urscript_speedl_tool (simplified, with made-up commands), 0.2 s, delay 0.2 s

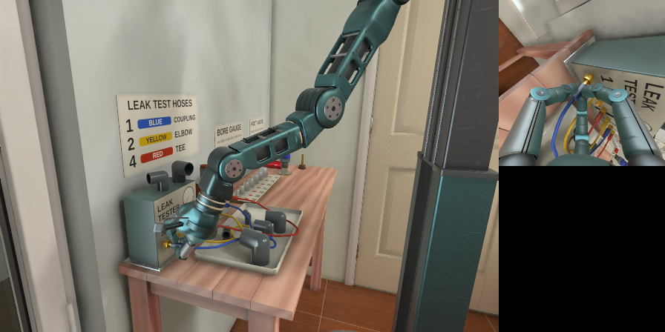R -166 341 620, -53 71 47, -3 -56 82, 10, tips 0 -16 152, 8 4 149, -13 8 152. Base. Camera 1211, 0 24 97, 100 -1 0

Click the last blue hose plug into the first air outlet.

speedl(in_tool([-0.002, -0.003, 0.004, 0.00, 0.00, 0.00]), a=5)
rq_move(255)
set_thumb([0.000, 0.000, 0.000])
set_index([0.000, 0.000, 0.000])
set_middle([0.000, 0.000, 0.000])
set_base([0.000, 0.000, 0.00])
